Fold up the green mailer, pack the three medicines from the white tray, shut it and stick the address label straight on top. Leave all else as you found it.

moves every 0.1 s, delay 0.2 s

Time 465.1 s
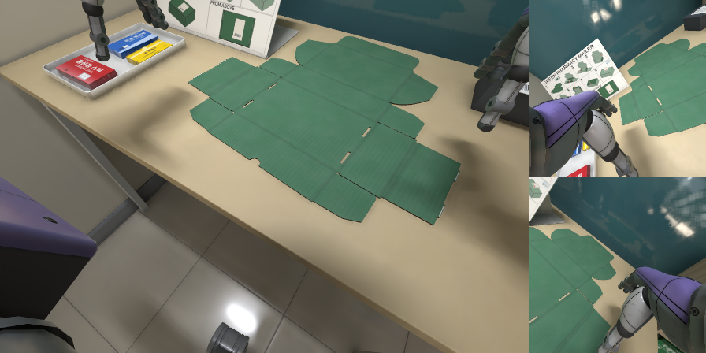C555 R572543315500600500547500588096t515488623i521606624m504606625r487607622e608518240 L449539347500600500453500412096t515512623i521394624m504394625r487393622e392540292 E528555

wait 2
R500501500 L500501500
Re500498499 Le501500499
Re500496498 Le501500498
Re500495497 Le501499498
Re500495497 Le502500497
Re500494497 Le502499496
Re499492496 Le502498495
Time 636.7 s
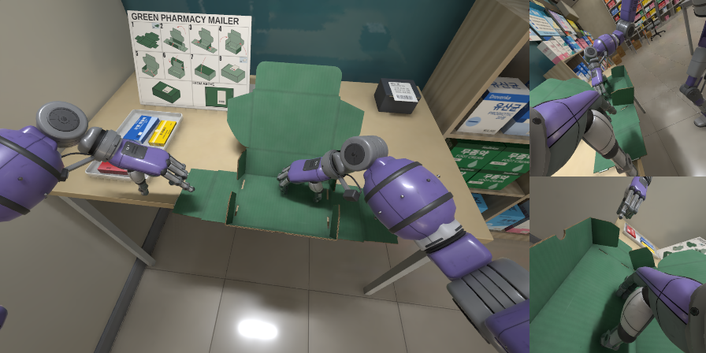C552 R523630337501600506405499532070t516501624i520584624m504587625r488589622e579584264 L443610327512599501401512497073t515511624i517396625m505448599r489450602e392567261 E507553

Lt500501500m501500495r500500494
L500502502t500492502i499503501m500500496
L500506502500500499500t500486502i499508502
L499511501500500498500t500485500i499511502
L499514501500500498500t500489495i500512500
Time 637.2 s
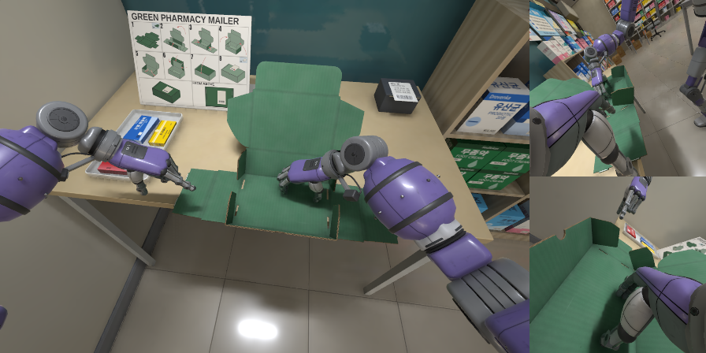C552 R523630337501600506405499532070t516501624i520584624m504587625r488589622e579584264 L443610327512599501401512497072t515512623i516394624m506456576r490460568e392567261 E507553

L499514501500500498500t500491490i500510495
L499514501500500498500t501489484i500510490
L499513501500500497500t501492488i501511483
L499514501t500495492i501509487
L498514501500500498500t499498498i500499501r500500499
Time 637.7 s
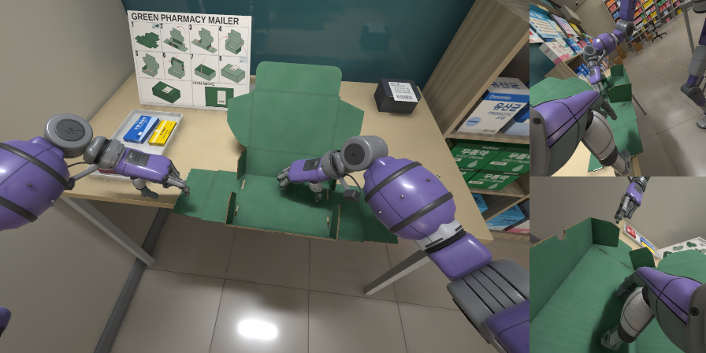C552 R523630337501600506405499532070t516501624i520584624m504588625r488589622e579584264 L443616327516599501401516497038t516489615i515415620m506457574r490460566e393569260 E507553

L499514501500500498500t500493498i500502503m500500498r500500498
L499514501500500497500t500499499i500502497m501500500r500500499
L499514501500500497500i501503494m500500501r500500501
L499513501m500500501r500500501
L499513501499500498500
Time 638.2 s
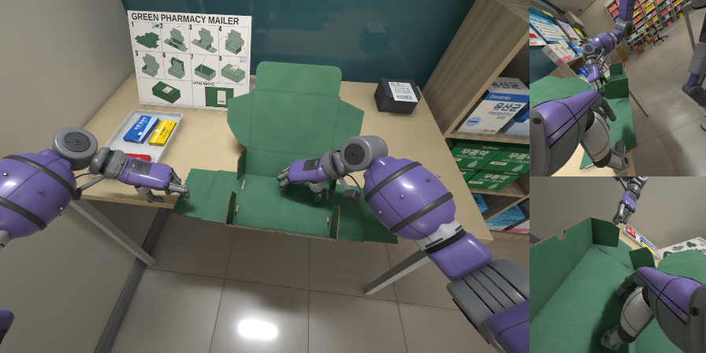C552 R523630337501600506405499532070t516501624i520584624m504587625r488589622e579584264 L443622327520598501402520497026t516481607i516422613m506457573r490460565e396573259 E507553

L499514501500500498500
L499514501500500498500
L499514501500500498500
L499514501500500497500
L499513501
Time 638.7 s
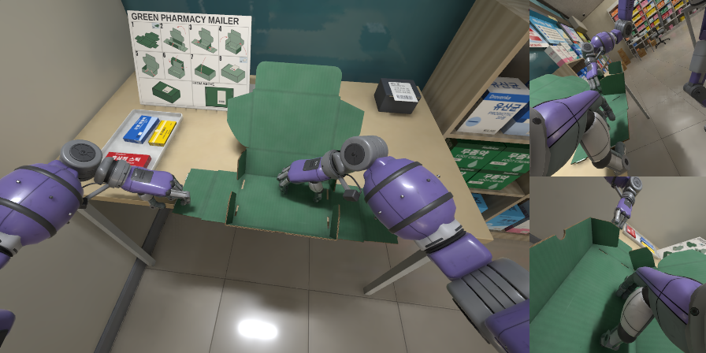C552 R523630337501600506405499532070t516501624i520584624m504588625r488589622e579584264 L442629327524597501403524497027t516482606i516424607m506457574r490460566e398576259 E507553

L500508501500500499500
L500503501
hold
L500501501500500498500
L504504501500500491500
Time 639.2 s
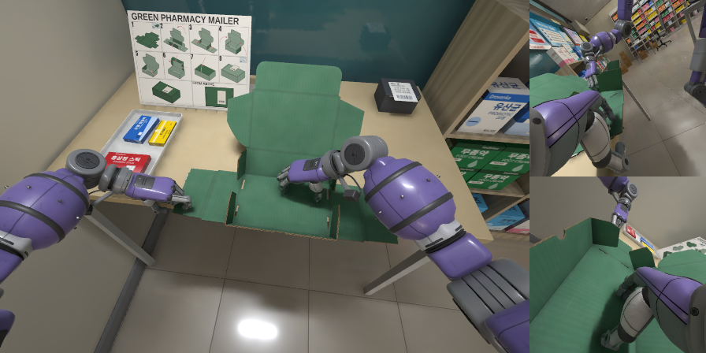C552 R523630337501600506405499532070t516501624i520584624m504588625r488589622e579584264 L442634327528596501404528497027t516482606i516424607m506457574r490460566e400578259 E507553

L509507500500500485500
L514504499500500488500
L517497499
L515485499499500504500
L511476499499500510500
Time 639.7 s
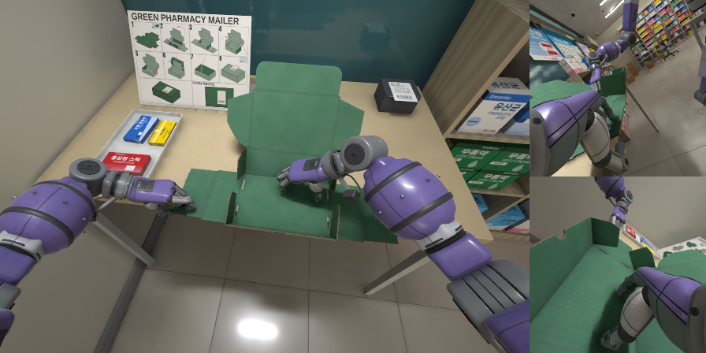C552 R523630337501600506405499532070t516501624i520584624m504587625r488589622e579584264 L445635326540591502409541497027t516482606i516424607m506457574r490460566e404581260 E507553

L512471499500500513500
L516471499500500514500
L521475499499500515500
L523479499499500515500
L516489499500500509500
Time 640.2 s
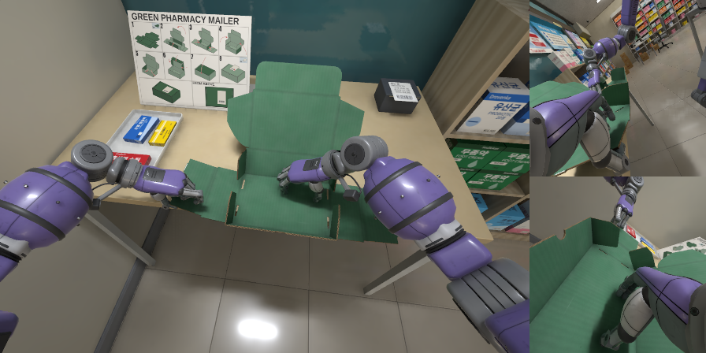C552 R523630337501600506405499532070t516501624i520584624m504587625r488589622e580584264 L453624325526596501404526497028t516483606i516424607m506457574r490460566e399577258 E507553

L506496500
hold
hold
L512491499499500488500
L523480497500500479500t501499500
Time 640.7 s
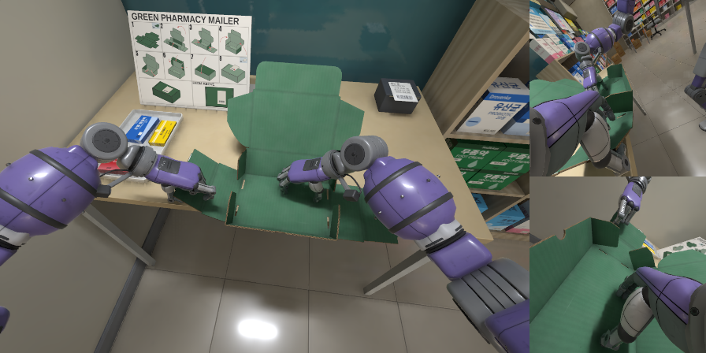C552 R524630337501600506405499532070t516501624i520584624m504587625r488589622e580584264 L458618325512599501401512497028t516483607i516424607m506457574r490460566e398574261 E507553

L529474496500500483500e503506496
L529474497
L531478497500500501500
L534481497500499505500
L535487497499499509500
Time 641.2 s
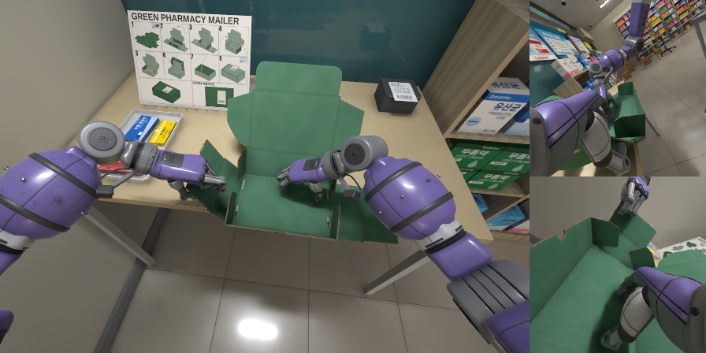C552 R523629337501600506405499532070t516501624i520584624m504587625r488589622e580584264 L469608323532595501405532497027t516483607i516424607m506457574r490460566e399576260 E507553

L535491497499500511500
L533497497500500510500
L529500497500500507500
L519501499500500504500t500499498
L504500501t500498498
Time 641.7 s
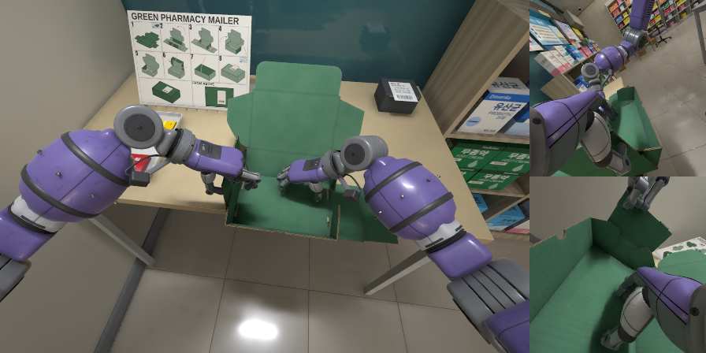C552 R523629337501600506405499532070t516501624i520584624m504587625r488589622e580584264 L485602321519598501402519497028t517483607i516424607m506457574r490459566e406576270 E507553

L479498505500499496500r500501499
L458496508499499493500t500497498
L450497508499500492500t499498498r500501499
R500510497 L453497508500500492500
R501487493 L458498508500500492500
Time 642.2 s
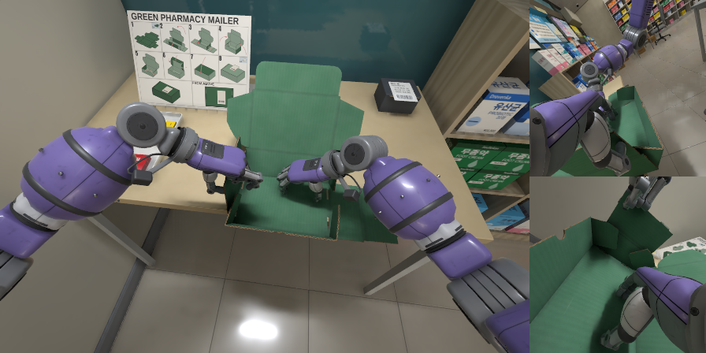C552 R523629337501600506405499532070t516501624i520584625m504588625r488589622e579584264 L483601321518598501402518496027t516482606i516424607m506457574r490460566e404575269 E507553

R501459489499501500500 L460497508500500492500t500502500r500500501
R501433489500502500500t500502500i500502500 L459497512500499492500t500502501
R502433488499503501500 L460499516500497493500
R507456494495512506500 L460501519500497494500
R512481501491522512500 L460502521500497495500
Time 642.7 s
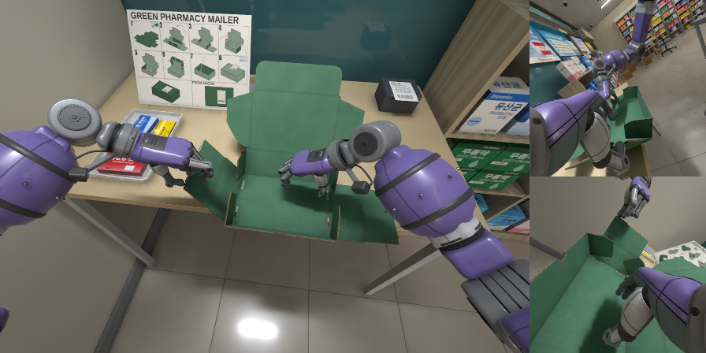C553 R524615333501600506406499534067t515506624i521587625m504588625r488589622e584581264 L461599325533595502406533496026t516482606i516424607m506457574r490460566e394570260 E507553

R515495504489528516500 L460501521500497494500
R515497504489529517500 L463500519500497494500
R515497504489530516500 L477501511
R515498504489530516500 L491501504
R515498503489530516500
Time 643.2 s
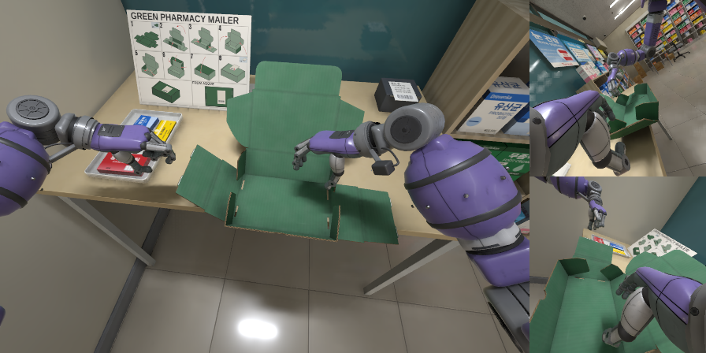C553 R528602333481598495426489566067t515506624i521588625m504588625r488589622e588581259 L441598335543590504410544491027t516482606i516424607m506457574r490460566e394569262 E507553

R514498503490529516500e495514478
R514498503490529516500
R513499502490529516500
R514499502489529516500
R514499502489529517500
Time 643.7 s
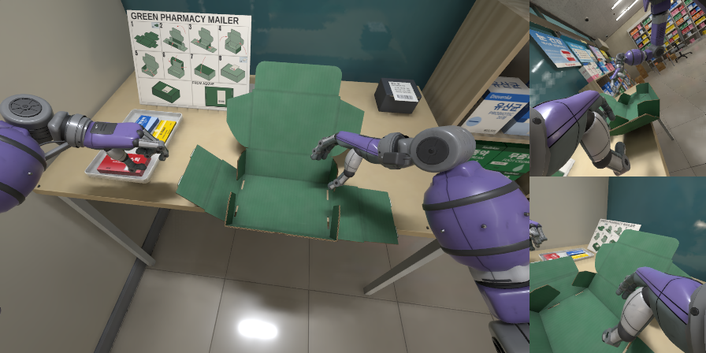C553 R534600334453588494468489594067t515506624i521588625m504588625r488589622e588588248 L438599336544590504411544491027t516482606i516424607m506457574r490460566e395569263 E507553

R514498502489530517500
R512499501490527515500
R507500500494517509500
hold
hold
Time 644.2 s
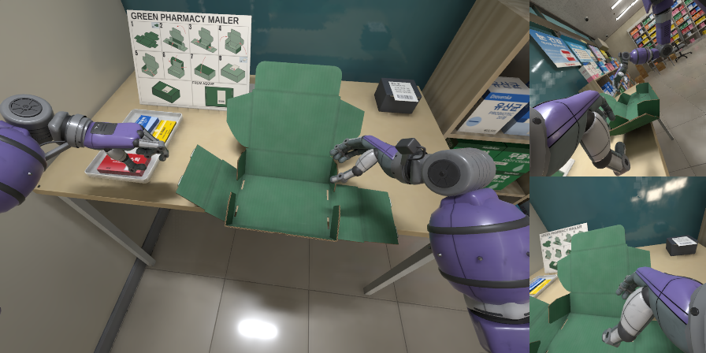C553 R541598336429569512524509597067t515506624i521588625m504588625r488589622e582594239 L438599336544590504411544491027t516482606i516424607m506457574r490460566e395569263 E507553

R500500500500500500500
R500500500
hold
hold
R500500500
R499499499 L500500499
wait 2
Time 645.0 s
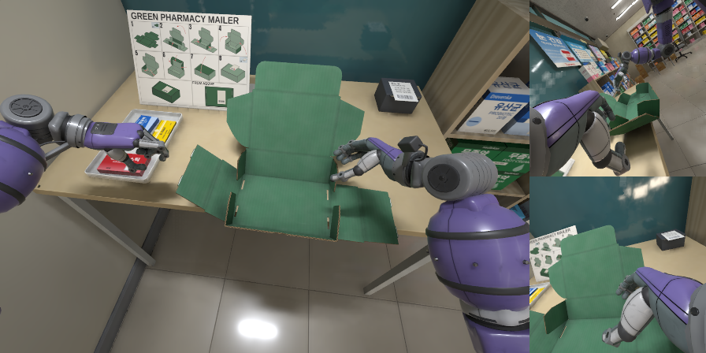C553 R542598336428567515530512595067t515506624i521588625m504588625r488589622e581595238 L438599336544590504411544491027t516482606i516424607m506457574r490460566e395569263 E507553

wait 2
Rt500495501i500506500m500502500
Rt499484499i500519496m500513498r499507499
Rt499471493i500529490m500528492r500516497
Rt502467485i500528487m500535486r500528491
Rt503475485i500523486r500529488
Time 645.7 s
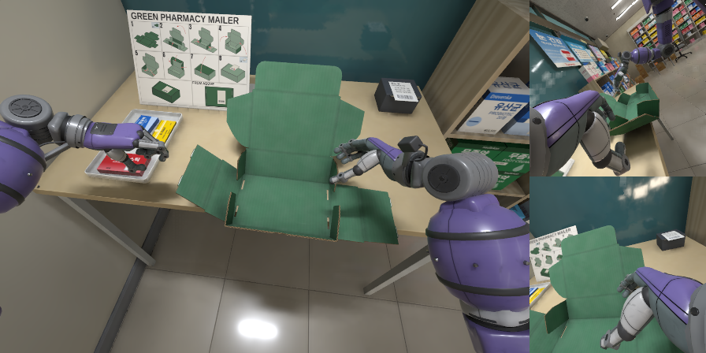C553 R541598336428567515530512595089t515495624i521601623m504597624r488593621e581595238 L438599336544590504411544491027t516482606i516424607m506457574r490460566e394569263 E507553

Rt500487489r500525486
Rt498496494m500506495r500514491
Rt498498497r500506495
hold
Lt501502503i500497505m500500503
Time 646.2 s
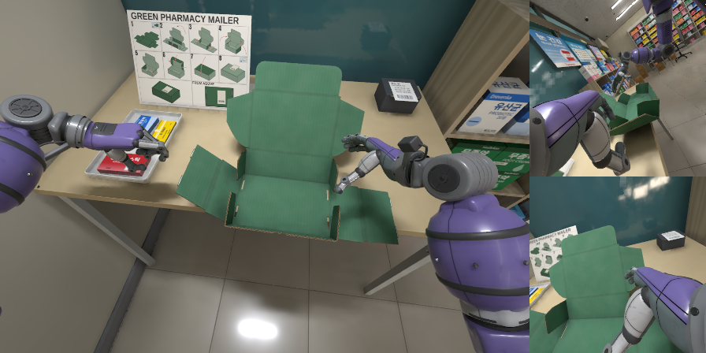C553 R541598336428567515530512595096t515464607i521630607m504629609r488630605e581595238 L438599336544590504411544491027t516482606i516424607m506457574r490460566e394569263 E507553

Lt502508512i500489514m499498519r500501511
Lt500518516i502479516m498478540r499493535
Lt499525512i503477509m498453545r497458552
Lt498520504i505488503m499442528r498441541
Lt500510500r499448517
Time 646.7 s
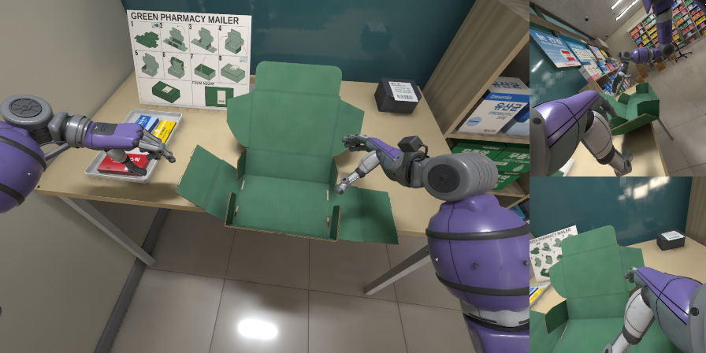C553 R541598336428567515530512595096t515463606i521630607m504630608r487631604e581595238 L438599336544590504411544491056t517496622i517405624m505445608r489459593e394569263 E507553

Lt499503500i502498500m500481500r500476501
Lt499502500i500497499m500494499r500487498
hold
R500501500 L503500499500499501500t500498501i500502501m500502500r500500499
R500506499 L522498493498495508500t500492501i500505500m500508500r500510500
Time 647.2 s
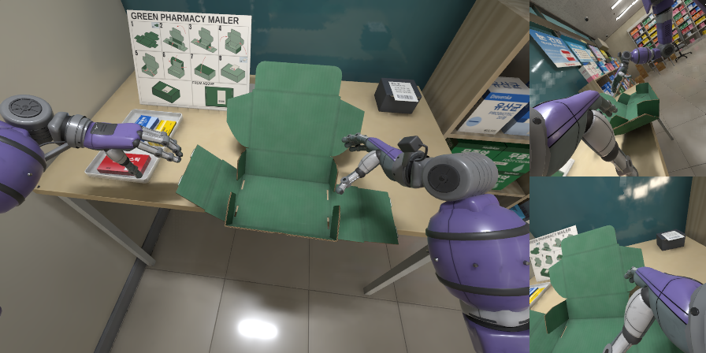C553 R541598336428567515530512595096t515463606i521630607m504630608r487631604e581595238 L438599336544590504411544491096t515512623i521396625m504394625r488396622e394569263 E507553

R501512498 L546495484496491516500t500489501i500510500m500512500r500512500
R501510498 L561492478495488520500t500487501i500512500m500512500r500512500
L565492476495487521500i500511500m500512500r500511500
L566493476495487521500i500505500m500510500r500505500
L567495476495487521500t500497498i500504500m500505500r500504500
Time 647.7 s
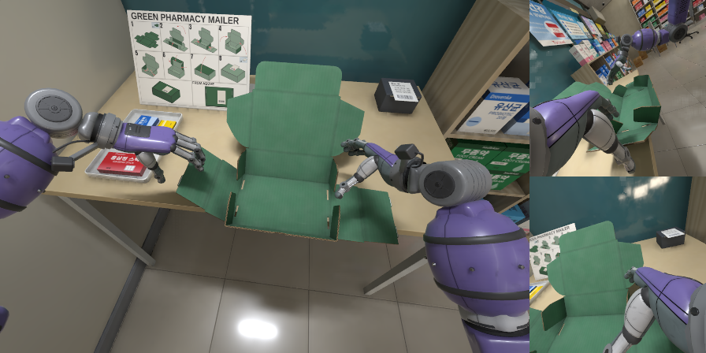C553 R542601335428567515530512595096t515463606i521630607m504630608r487631604e580595236 L453597330525597503406525479079t515501626i521407625m504406625r488408622e392566260 E507553

L561504473495484517500t500503500i500501500m500501500
L554517469495480512500t500495500i500506500m500503500
R500500500 L548526466496478508500t500497500i500502500m500501500
R500500500500499500500 L547529465496478508500t500498500m500501500
L533520475497485505500t500498500
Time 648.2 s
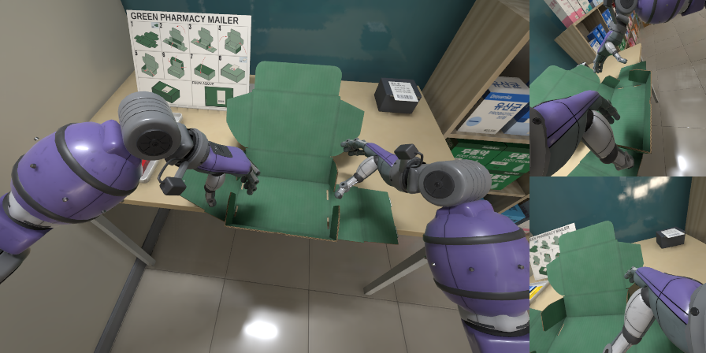C553 R542602335428567515530512595096t515463606i521630607m504630608r487631604e580595236 L486600315491599494414490450063t515494625i521417626m504416625r488415622e405572273 E507553

L515508490t500495500i500503500m500502500
L501501499500499500500t500501500i500499500m500500499
Lt500501500i501500500m500500499
Lt500500499i500498500m500499500
R500509498
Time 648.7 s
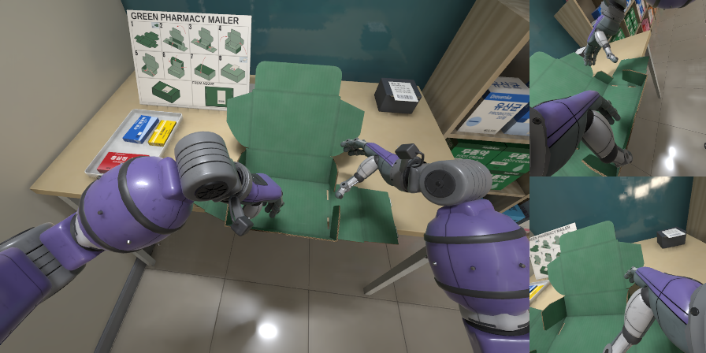C553 R542602336427567514529512595096t515463606i521630607m504630608r487631604e581595236 L497607306487599489425483436060t515491625i521417626m504417625r488415622e419582275 E507553

R499519496501500500500 Lt500499500
R498525493
R498525491501499500500
R497516493501497500500
R497508496500496500500
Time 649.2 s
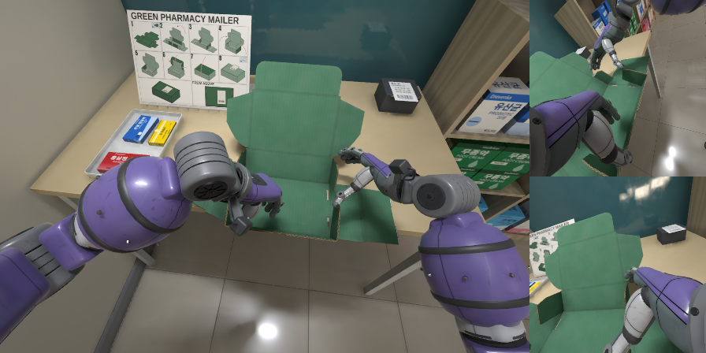C553 R541609334427567515529511595096t515463606i521630607m504630608r487631604e579596232 L497607306487599489425483436060t515491625i521416626m504416625r488415622e418582275 E507553

R496502498500495500500
R496501498500495500500
R497501495501496500500
R498501490
R498501487
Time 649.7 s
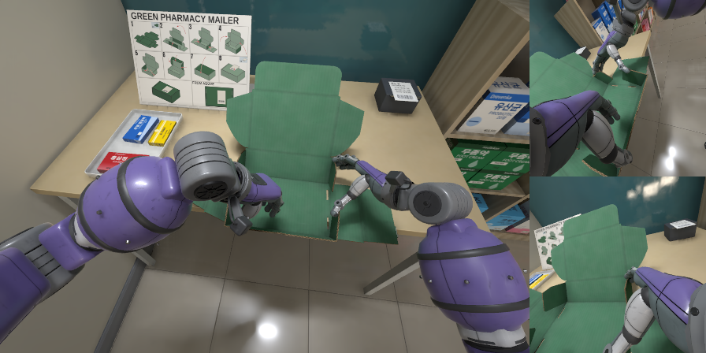C553 R539612331427567510522510597096t515463606i521630607m504630608r487631604e580596230 L497607306487599489425483436060t515491625i521416626m504416625r488415622e418582275 E507553

R498501487
R498502488
R498502488i500499501
R498503488i499498501
R498503488499500500500
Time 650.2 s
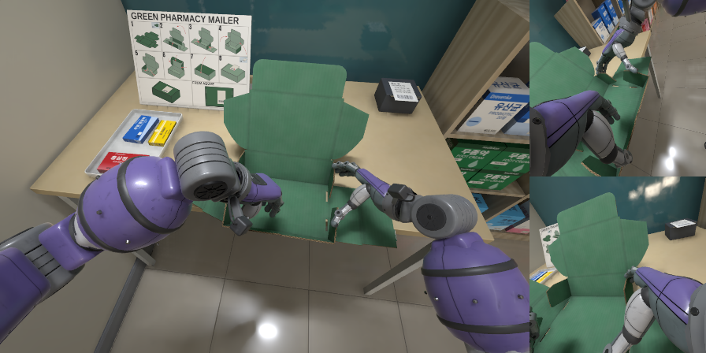C553 R539613326426567510521509597096t515463606i522631606m504630608r487631604e581596225 L497607306487599489425483436060t515491625i521416626m504416625r488415622e418582275 E507553

R498503488498500501500
R498503488i498498501
R499502492
R499501496i498497502
Ri498498502
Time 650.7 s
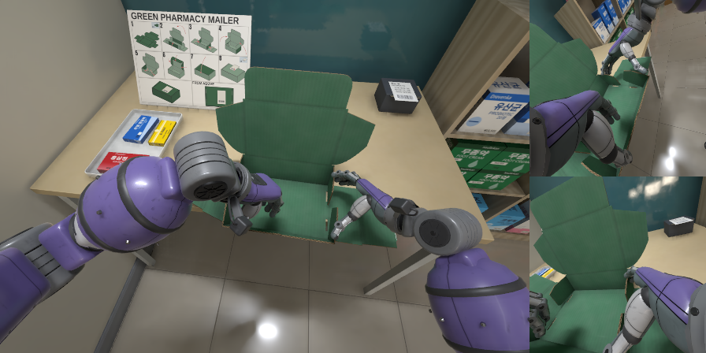C553 R538614320426567509521510597096t515463606i522631606m504630608r487631604e581596219 L497607306487599489425483436060t515491625i521416626m504416625r488415622e418582275 E507553

R500501500i498498502
hold
hold
R498501498499501500500 L500511501
R495501496499502500500i497498501 L498525502500501500500
R495501496 L497534502
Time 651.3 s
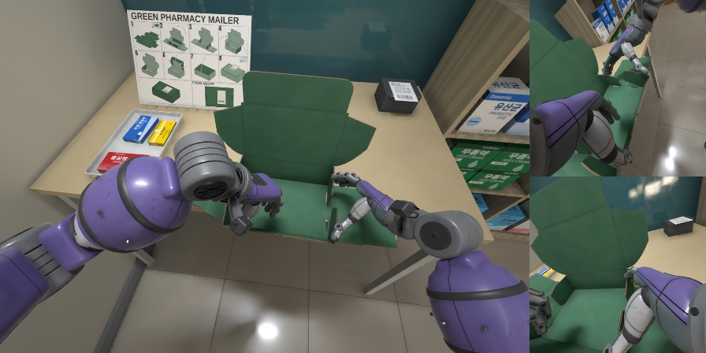C553 R538614319426567509521510597096t515463606i522630607m504630608r487631604e581596218 L497607306487599489425483436060t515491625i521416626m504416625r488415622e418582275 E507553

L497534502500501500500
L499521505500501500500
L500506509
L502495512
L502494512
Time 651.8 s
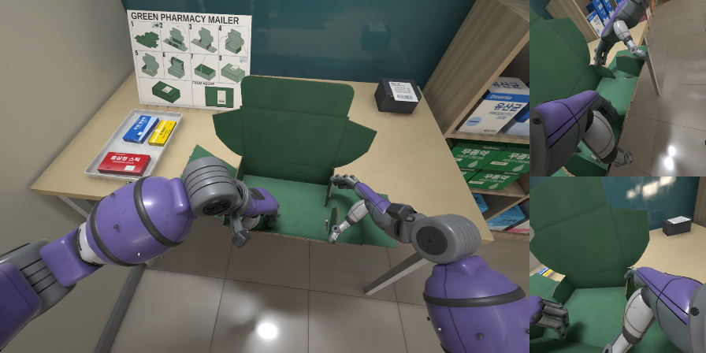C553 R536614317426567510523510597096t515463606i521630607m504630608r487631604e580597216 L496621308486598489424482438060t515491625i521416626m504416625r488415622e416584270 E507553

Ri499498500 L502494512
L502494513
R500503499501500500500i499499500 L502495509
R500505498504500499500
R500507497506500498500 Lt500499499
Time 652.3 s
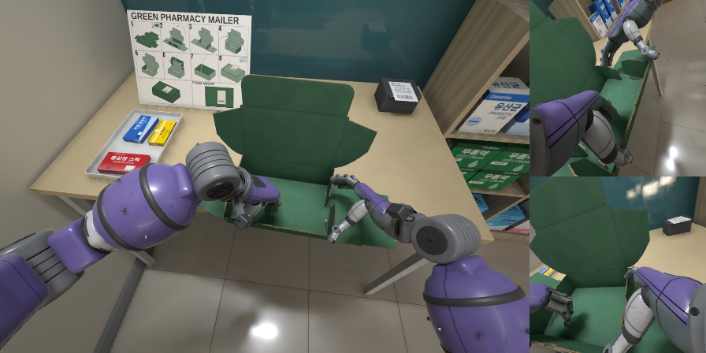C553 R536614317426567510523510597096t515463606i521629607m504630608r487631604e580597216 L497618314487598489424483438060t515491625i521416626m504416625r488415622e419583273 E507553

R499507497507500498500t500502502i499498503m500499502r500499502
R499505499505500499500t500507507i500493507m500493507r500493506
R500503501t500512509i500488510m500488510r500488510
R500501502t500511508i499486510m500487509r500487510
R500501503t500509506i498492505m500493504r500495504 Lt500500501
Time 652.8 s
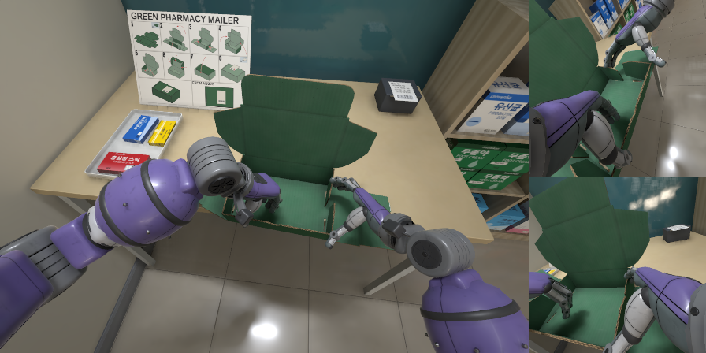C553 R536617317428567517523500597096t515466609i522629608m504628611r488629607e579597212 L497617315487599489424483438060t515490624i521416626m504416625r488415622e419583274 E507553

R499502503t500498499i498492505m501495503r500496503
R499503502t500497497i498496502m501499500r500496502 L500499500
R499503502t499500499i498495502 L498485498
R500503502i497494503m500498501r500497502 L495466495500502499500
R500502503t499504503r500497502 L483460501502507497500
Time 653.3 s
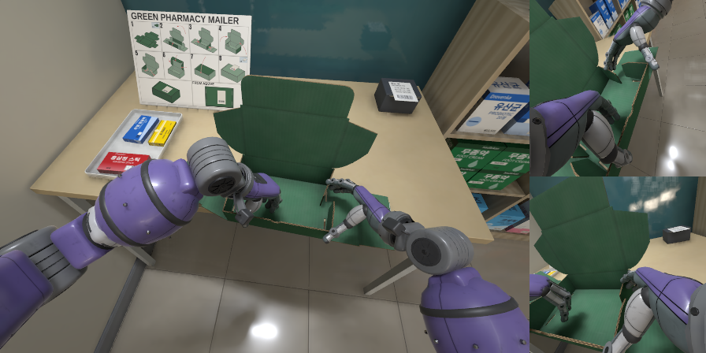C553 R536616318428567517523499597096t516470613i524619617m504616619r488616617e579597213 L497617315486598489424483438060t515490625i521416626m504416625r488415622e419583274 E507553

R500502503t500504502i497494503m500497502r500497502 L468467510503513495500
R500503503t500504502i497493503m500497502r500496502 L458473517503517494500
R501503502t500505502i497493503m500497502r500496502 L456475518503518493500
R501504502t500505503i497492504m500497502 L454481519504517490500
R501505501t500505503i496492504m500496502r500498501 L453490518504515487500
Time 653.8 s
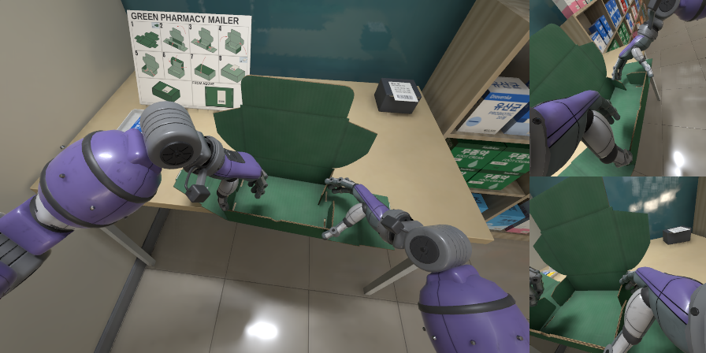C553 R537616319428567518523499597096t516476616i524616618m504613621r488611620e579597214 L486601317491599495414490450059t515490625i521416626m504416625r488415622e407574275 E507553

R501506500t499507503i496491504m500496502r500497501 L450499518504512485500e471484470
R501507500i495490504m500496501r500497501 L448503519504511483500e479491472
Ri495491504m500497501r500496500 L448506519504510482500
R500507499t499500500i495492503 L449506519504510482500
Rt499498499m500499501r500498500 L448506520504511482500
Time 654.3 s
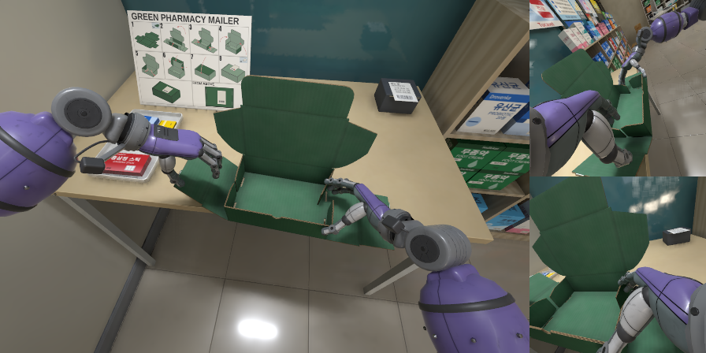C552 R537617320428567519523498597096t516484620i526612621m504607624r488606622e579597214 L462596327514599502405514474059t515490625i521416626m504416625r488415622e391563262 E507553

Rt500499500i494492503m500499501r500497500 L452506519504510483500
Rt500499500 L467505513503507488500
L487502505
Ri493493503 L499500501500502500500
hold
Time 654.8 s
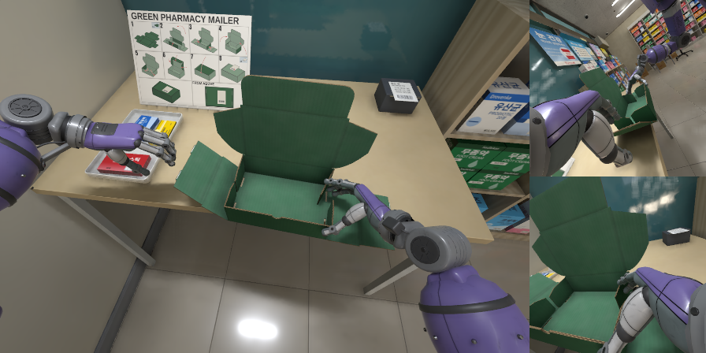C553 R537617320428567519523497597096t515482619i528612621m504605625r488601622e579597214 L438599336544590504411544490059t515490625i521416626m504416625r488415622e393566262 E507553

Rt500499500
hold
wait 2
L501500501
hold
hold
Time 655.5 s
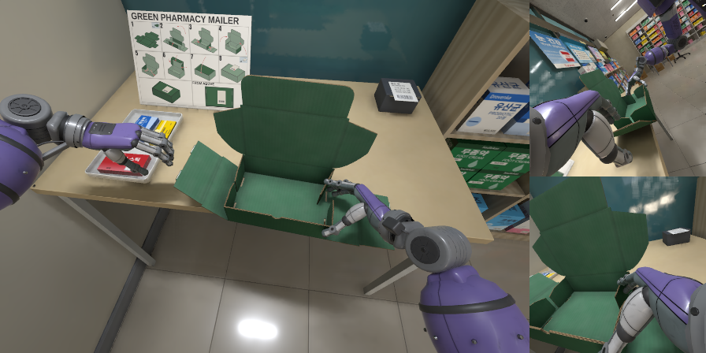C553 R537617320428567519523497597096t515480619i527612622m504605625r488600621e579597214 L438599336544590504411544492059t515490625i521416626m504416625r488415622e393566263 E507553

hold
R499504500 L499509507500506492500t500497500i500504500m500504500r500504500
R499503500 L498519513500511484500t500496500m500505500r500505500
R499503500 L501523515500512483500i500505500m500505500r500505500
L502522513500510486500t500496500i500504500m500503500r500503500
L504522510500507490500t500493499i500505500m500502500
L507523508t500498500i500501500
